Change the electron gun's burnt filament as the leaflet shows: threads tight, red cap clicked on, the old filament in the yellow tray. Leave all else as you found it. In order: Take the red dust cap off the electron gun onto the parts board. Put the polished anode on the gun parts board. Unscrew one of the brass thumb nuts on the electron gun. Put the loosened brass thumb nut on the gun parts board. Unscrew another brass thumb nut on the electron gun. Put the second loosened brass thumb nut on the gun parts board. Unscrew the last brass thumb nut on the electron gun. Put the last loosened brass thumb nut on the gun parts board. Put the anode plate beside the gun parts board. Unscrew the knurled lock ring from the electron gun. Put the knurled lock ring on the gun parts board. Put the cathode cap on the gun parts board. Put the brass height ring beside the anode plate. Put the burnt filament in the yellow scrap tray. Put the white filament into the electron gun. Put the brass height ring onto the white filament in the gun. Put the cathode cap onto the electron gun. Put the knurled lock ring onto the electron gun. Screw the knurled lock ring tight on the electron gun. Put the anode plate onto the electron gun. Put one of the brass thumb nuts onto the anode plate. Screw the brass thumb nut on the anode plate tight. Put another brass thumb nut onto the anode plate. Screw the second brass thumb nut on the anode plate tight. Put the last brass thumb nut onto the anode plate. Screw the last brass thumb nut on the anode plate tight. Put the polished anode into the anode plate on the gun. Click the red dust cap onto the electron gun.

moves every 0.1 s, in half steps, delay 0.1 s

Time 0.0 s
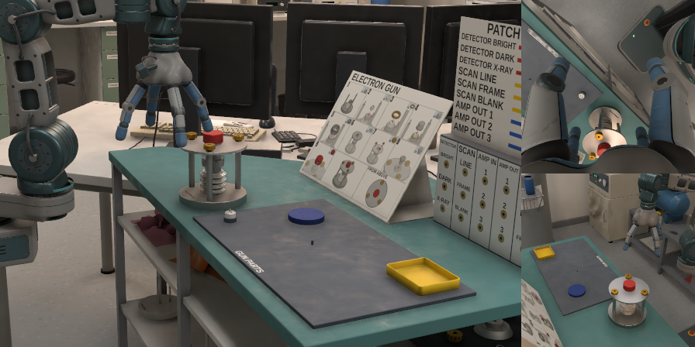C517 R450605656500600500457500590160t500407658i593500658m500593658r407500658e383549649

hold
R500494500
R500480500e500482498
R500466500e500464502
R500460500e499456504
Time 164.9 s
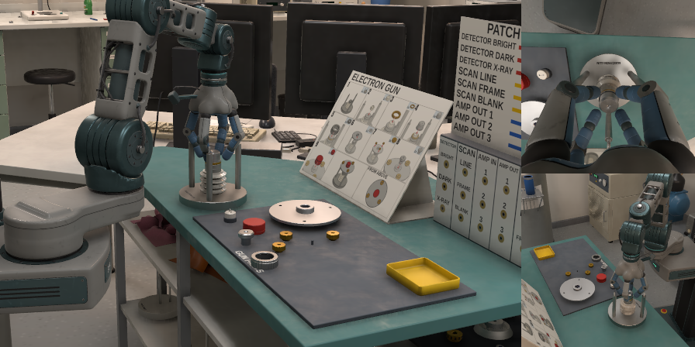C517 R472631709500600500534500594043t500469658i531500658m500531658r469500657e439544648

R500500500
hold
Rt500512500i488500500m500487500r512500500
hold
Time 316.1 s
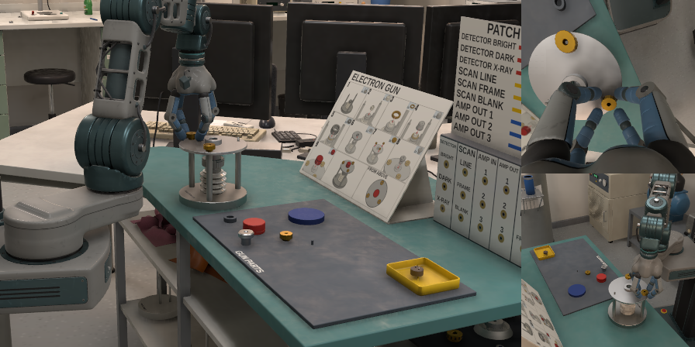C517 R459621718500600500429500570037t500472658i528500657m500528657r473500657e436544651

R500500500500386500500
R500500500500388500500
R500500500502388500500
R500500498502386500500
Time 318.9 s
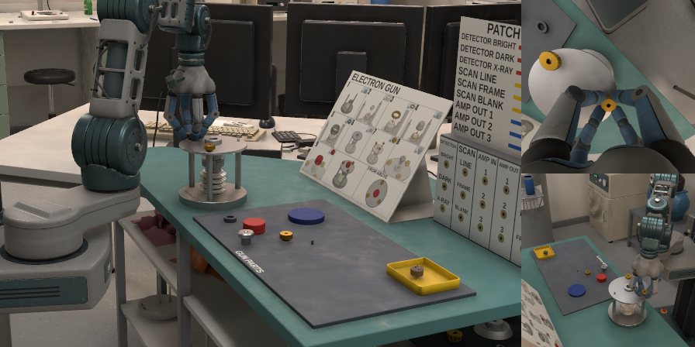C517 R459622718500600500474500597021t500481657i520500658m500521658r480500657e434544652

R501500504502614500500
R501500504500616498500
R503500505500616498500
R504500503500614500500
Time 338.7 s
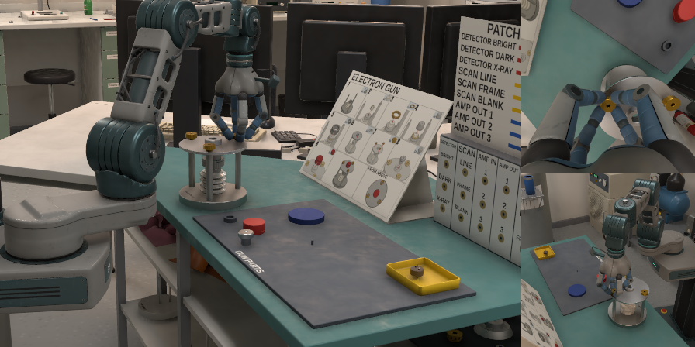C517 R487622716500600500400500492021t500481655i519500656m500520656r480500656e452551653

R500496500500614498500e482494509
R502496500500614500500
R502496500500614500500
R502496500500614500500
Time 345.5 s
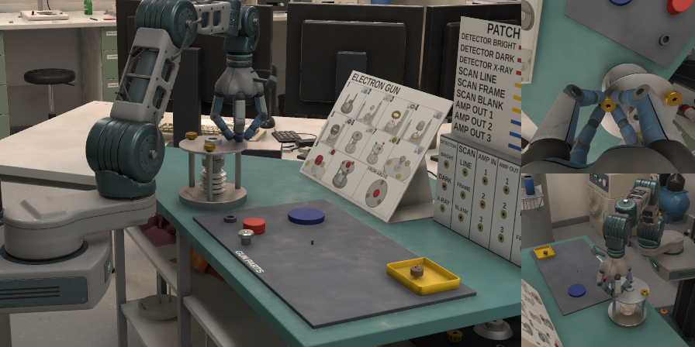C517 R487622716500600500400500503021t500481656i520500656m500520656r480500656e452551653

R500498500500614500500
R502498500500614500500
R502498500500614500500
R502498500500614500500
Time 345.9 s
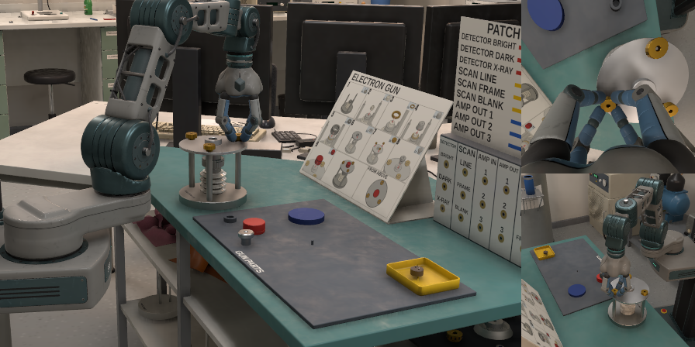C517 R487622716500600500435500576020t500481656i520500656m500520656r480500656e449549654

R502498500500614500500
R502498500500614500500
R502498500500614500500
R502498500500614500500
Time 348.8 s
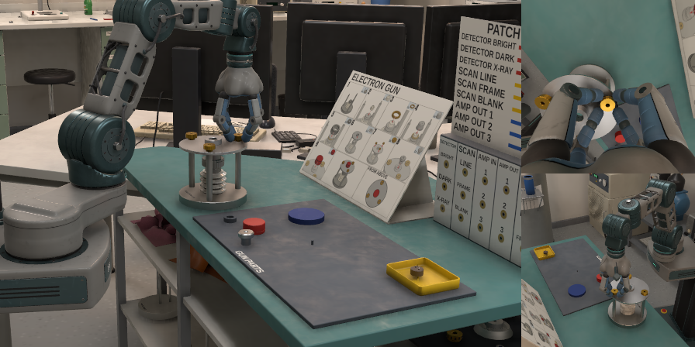C517 R487622716500600500574500433030t500476657i524500656m500525656r475500657e440549661

R500500500500386500500i503500501
R500500500500386500500m500502501
R500498498500386500500t500499500m500502500r498500500
R500498500500386500500i501500500
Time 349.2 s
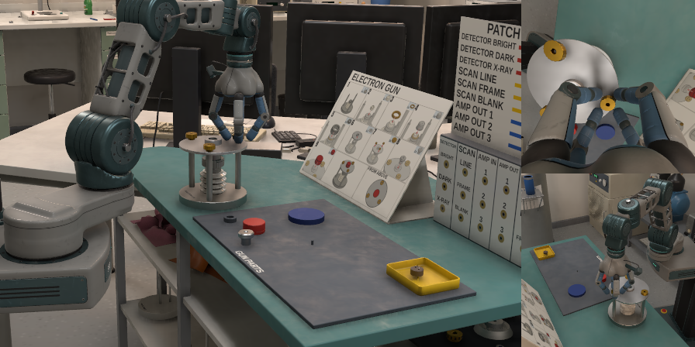C517 R487622716500600500600500510034t500473657i526500657m500526657r473500657e443548659

R500500500500386500500t500499500m500501500r499500500
R500500500500386500500
R500500500500386500500
R500500500500386500500
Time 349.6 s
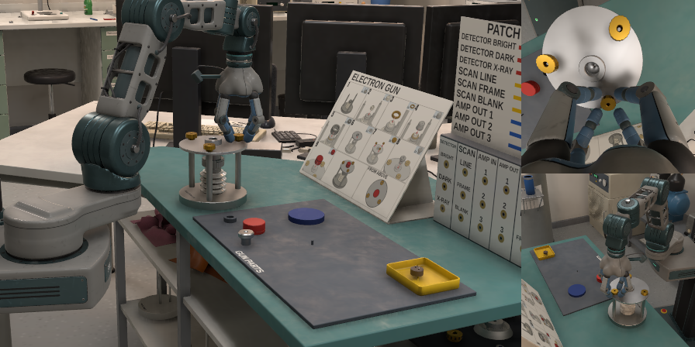C517 R487621716500600500560500580036t500472657i527500657m500528657r472500657e445548657

R500500500500386502500
R500500500500386500500
R500500498500386500500
R500500498500386500500
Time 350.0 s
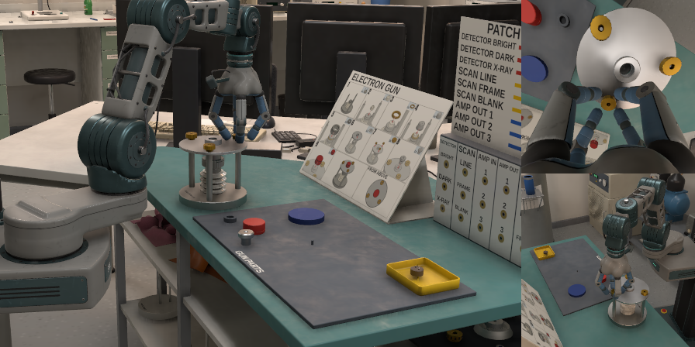C517 R487622716500600500480500598037t500472657i527500657m500528657r472500657e448549655

R500500500500386500500
R500500500500386500500
R500498500500386500500
R500500500500388500500
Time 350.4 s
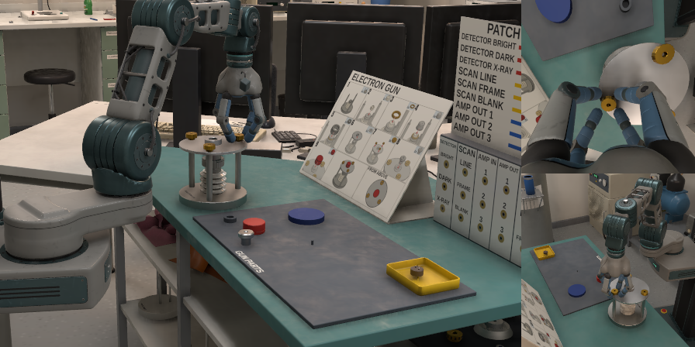C517 R487622716500600500414500551037t500472657i527500657m500528657r472500657e450550654

R500500500500388500500
R500500500500386500500
R500500500500394500500
R500500498500432500500
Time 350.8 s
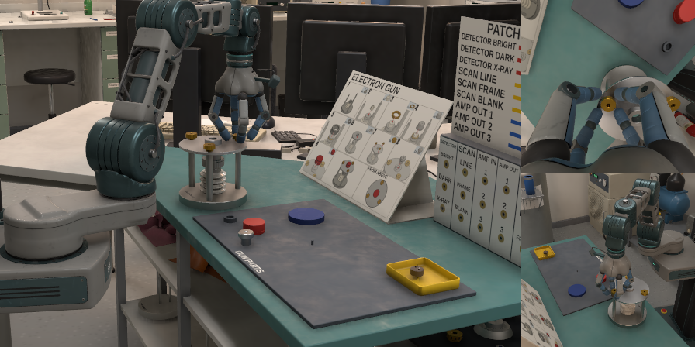C517 R487622716500600500404500471037t500472657i527500657m500528657r472500657e453551653

R500500498500474500500
hold
hold
Rt500506500i495500500m500495500r506500500
R500500500500502500500t500512500i489500500m500489500r512500500
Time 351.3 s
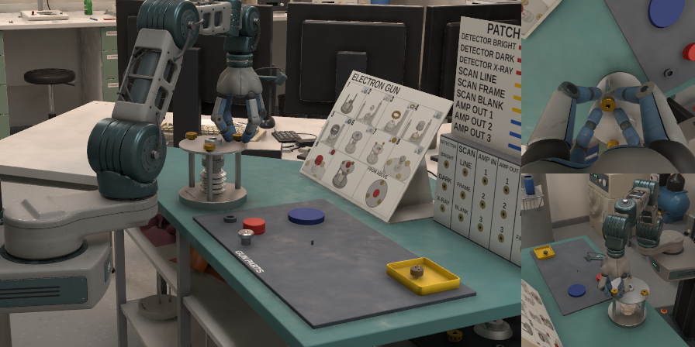C517 R487622716500600500417500444037t500472657i527500657m500528657r472500657e453551652

R500500500500506500500m500489500
R500500500500512500500t500503499i495500499m500495498r505500498
R500500500500524500500t500503497i494500496m500492495r509500495
R500500500500540500500t500507495i489500493m500487492r513500492
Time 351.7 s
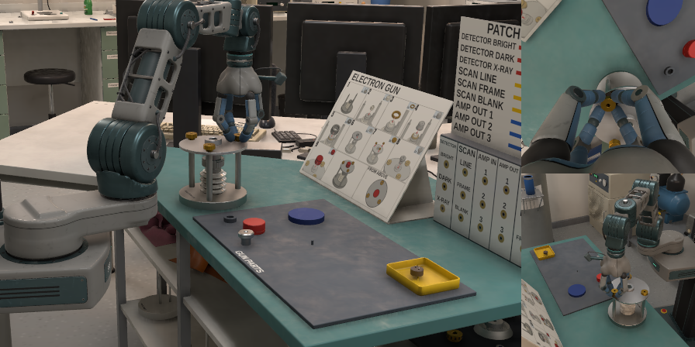C517 R487621716500600500415500448023t500480658i520500658m500522658r478500659e453551652

R500500500500570500500t500507496i490500494m500488494
R500498500500596500500t500505497i492500496m500490495r510500495
R500498500500610498500t500505497i491500495m500489494r511500494
R500498500500614498500t500507497i489500495m500487494r513500494
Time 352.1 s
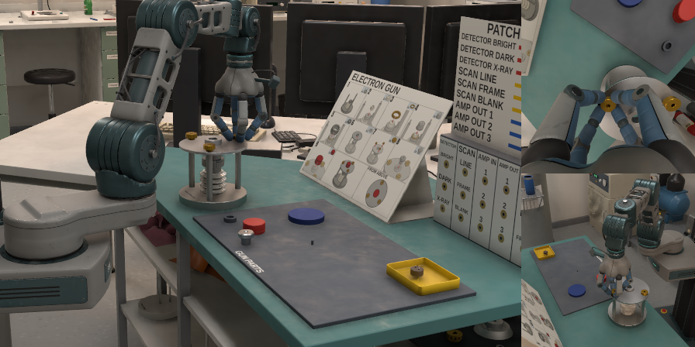C517 R487622716500600500400500492021t500481656i520500656m500521657r480500657e452551653

R500498500500616500500
R502496500500614500500
R502496500500614500500e484496510
R502498500500614500500t500506497
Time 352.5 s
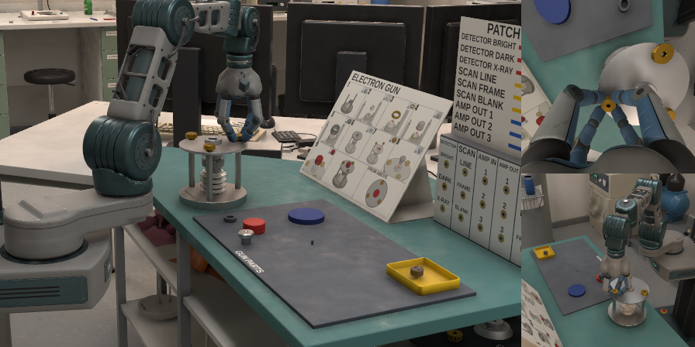C517 R487622716500600500427500569021t500481656i520500656m500521656r480500657e450550654

R502498500500614500500r512500494
R502498500500614500500
R502498500500614500500
R502498500500614500500
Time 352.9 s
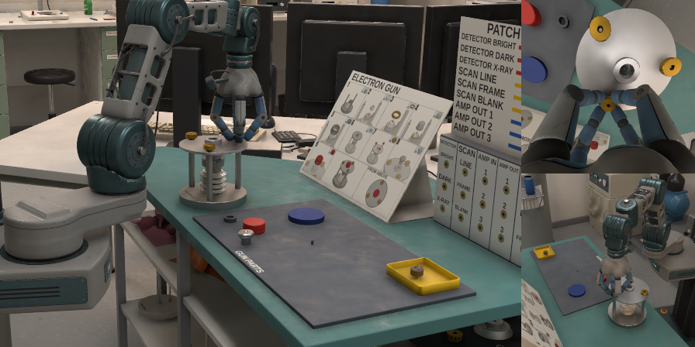C517 R486622716500600500502500600021t500480656i520500656m500520656r480500657e447549656

R502498500500614498500
R502498500500614498500
R502498500500614500500
R502498500500616500500
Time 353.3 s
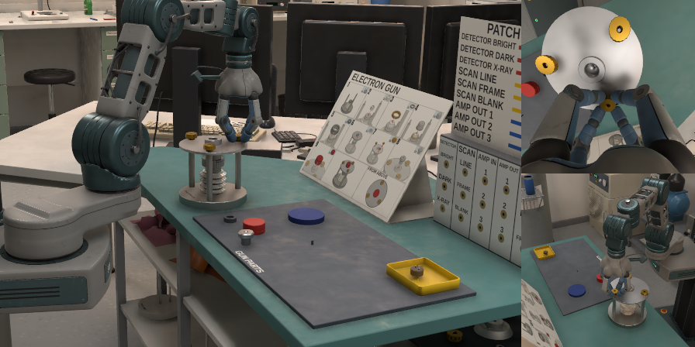C517 R486622716500600500575500566021t500480656i520500656m500520656r480500657e445549657

R502498500500616500500
R502498498500614500500
R502498498500614500500
R502498498500614500500
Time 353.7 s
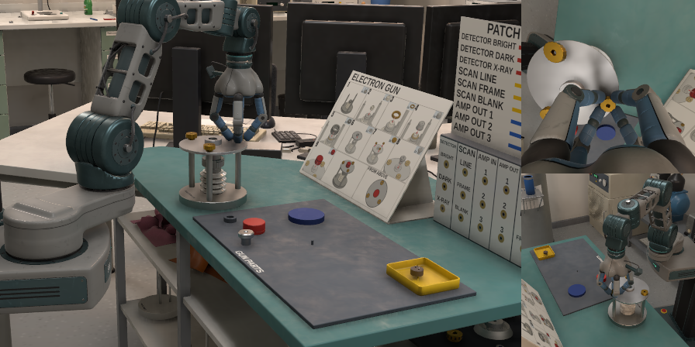C517 R486622716500600500599500489021t500480656i520500656m500520656r480500657e443549659

R502498498500606500500
R502498498500598498500
R502498498500586498500t500505498i491499496m500490496r511499495
R502498498500570500500t500507497i490499495m500489495r512499494
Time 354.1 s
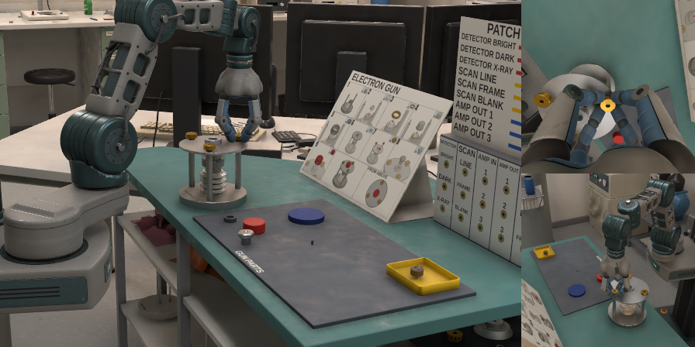C517 R487622716500600500563500423021t500480656i520500656m500520656r479500657e441549661

R500498498500542500500i489499495m500488494r513499494
Ri489499494r514499493
Ri489499495r515499493
R500498500
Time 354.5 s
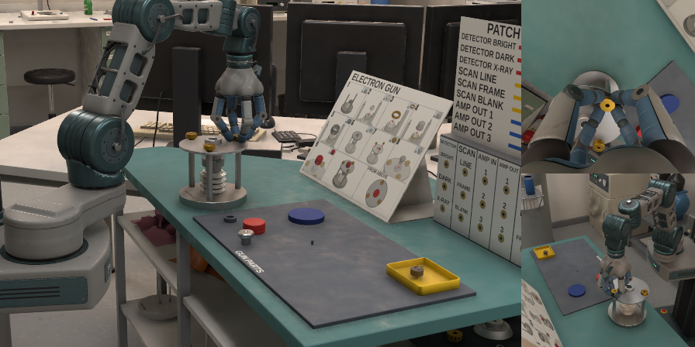C517 R487622716500600500535500406022t500479657i520500656m500520656r478500657e440549661

Ri490499495r514499493
Ri490499495r514499493
R500498500500524500500i490498495r514498493
R500498500500566500500i490498495m499489494r514498493
R500498500500572500500i490498495m499489494r515498493
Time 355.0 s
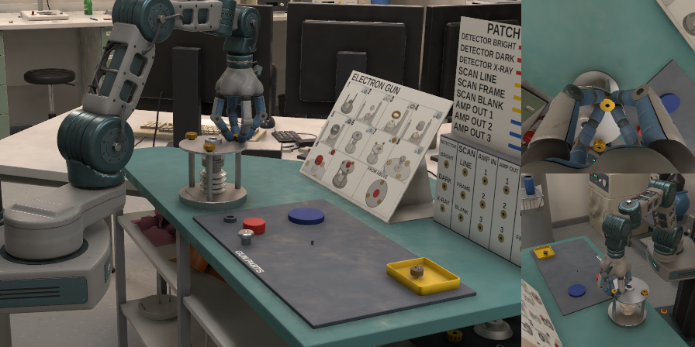C517 R487622716500600500529500404022t500479657i519500656m500520656r478500657e440549661

R500498500500540500500i490498495r514498493
R500498500500512500500i490498496m499489495r513498494
Ri490498495m499489495r513498494
Ri490498495m499490495r513498494
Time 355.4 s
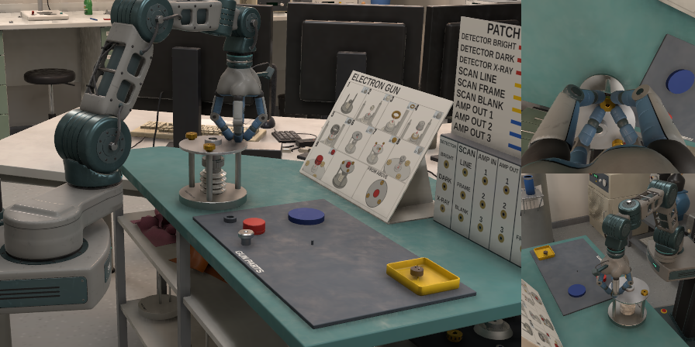C517 R487622716500600500497500400020t500480656i519500656m500519656r480500656e439549662

Rt500505497i493498496m499492496r510498495
Rt500502499i498499499m500497499r503499499
Rt500499500i501500500m500501500r499500500
Rt500497500i503500500m500503500r497500500
Rt500495500i504500500m500504500r496500500
hold
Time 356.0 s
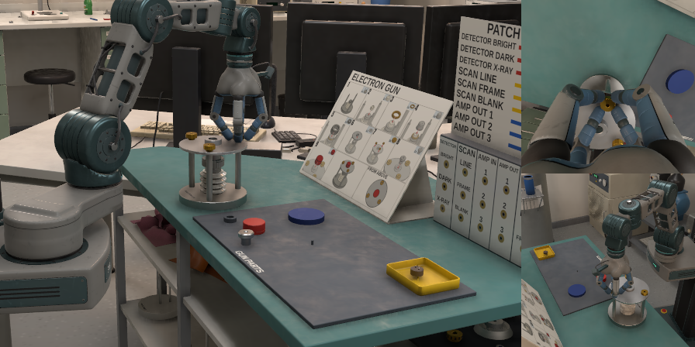C517 R487622716500600500497500400024t500479656i521500656m500521656r478500657e439549662

Ri503500500m500503500r497500500
Rt500498501i503500501m500503501r497500501
R500492500t500495501i506500501m500506501r495500500
R500478498
